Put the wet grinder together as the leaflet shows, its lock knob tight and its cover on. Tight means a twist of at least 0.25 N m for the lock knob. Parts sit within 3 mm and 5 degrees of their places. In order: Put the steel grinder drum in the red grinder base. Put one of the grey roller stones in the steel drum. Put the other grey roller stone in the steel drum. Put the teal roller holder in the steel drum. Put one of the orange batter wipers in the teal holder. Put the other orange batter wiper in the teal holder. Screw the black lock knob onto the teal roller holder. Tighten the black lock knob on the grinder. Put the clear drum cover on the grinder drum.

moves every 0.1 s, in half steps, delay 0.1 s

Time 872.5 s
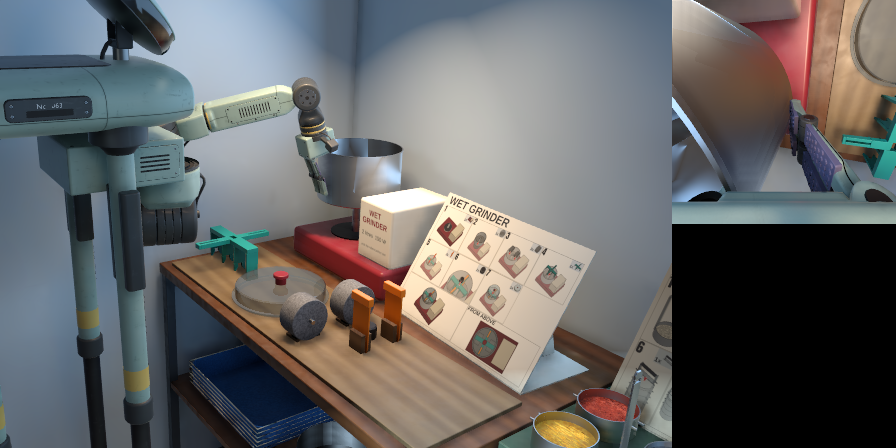C519 R498626686522596515421526444014e399592661

R500516500
R500520500
R500526500
R500530500
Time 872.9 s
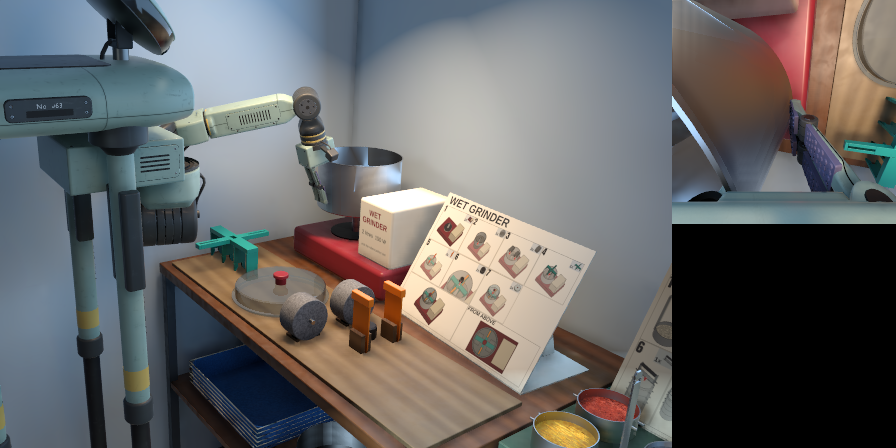C519 R499633687521597514421526444014e399595662

R498534499
R500536500
R498532499
R500528500
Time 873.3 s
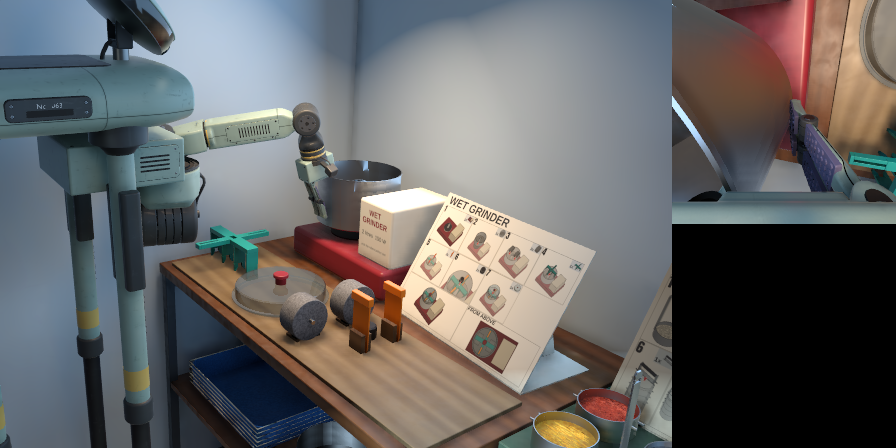C519 R499642687521597514421526444014e398599662

R499520497
R498510499
R498504499
R500512500500500500522
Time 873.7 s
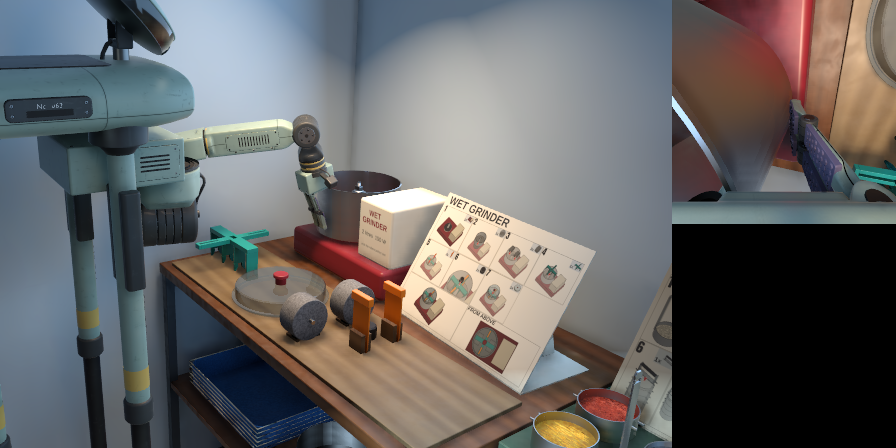C519 R499649687521597514421526444014e397603662

hold
R500506500
hold
hold
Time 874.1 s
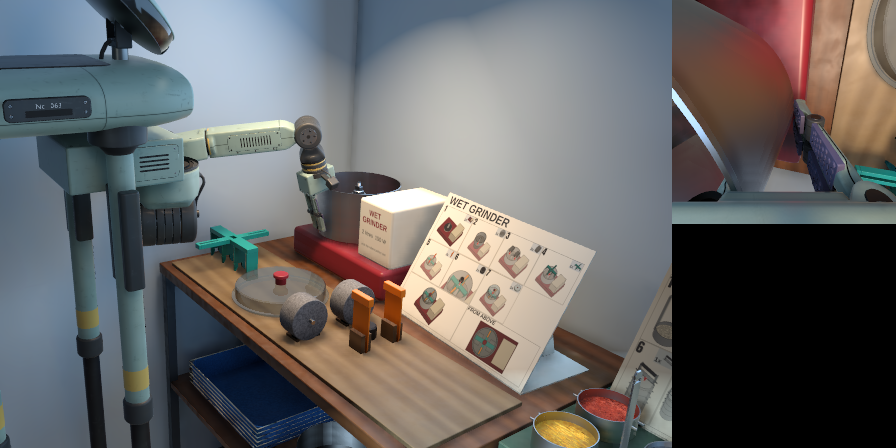C519 R499649687521597514421525444029e398602663

hold
hold
hold
R498476499
R501444498
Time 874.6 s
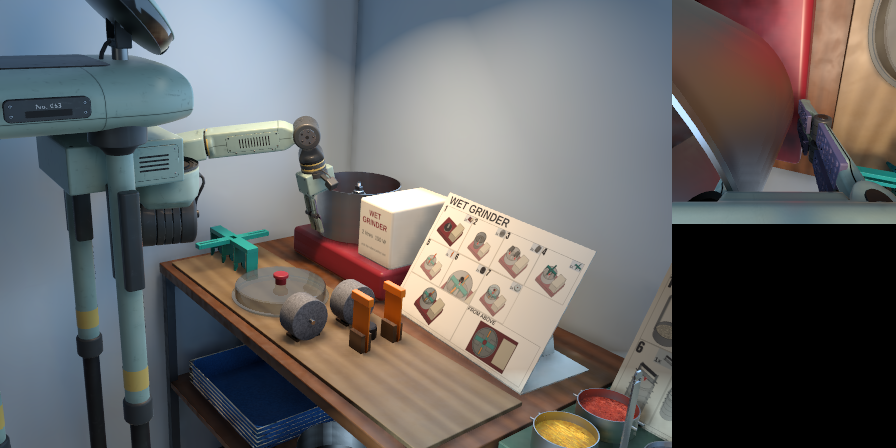C519 R499649687521597514421526444036e398602662

R501410498
R500398500
R500394500
R501402498499500502540
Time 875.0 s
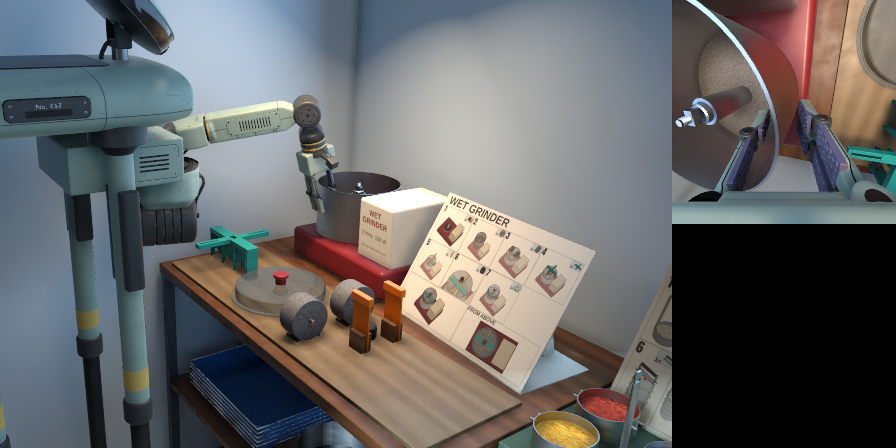C519 R499633687522597514421526444036e399595662

R501422491498500503540
R504450477498500503540
R510476448497500505540
R516490419496500507540
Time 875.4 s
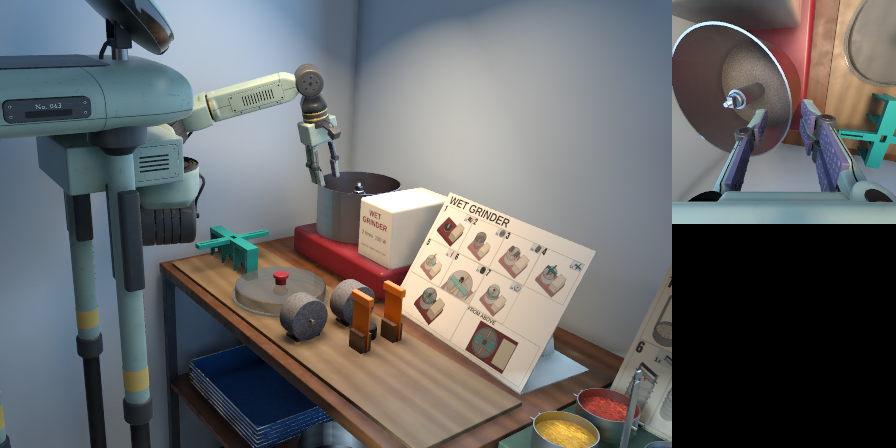C519 R499617684520597513421524444046e403586660

R518500399496500507540
R521506391496500507540
R522508390496498507534
R522508390494498506500
